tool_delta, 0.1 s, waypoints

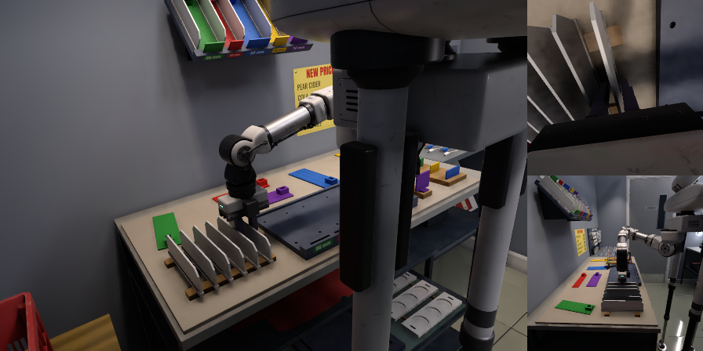R -79 439 735, 0 100 0, 84 0 54, 22. Base. Camera 484, -3 36 93, 100 9 0

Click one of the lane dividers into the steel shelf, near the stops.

R500500502499500499478 B500500500
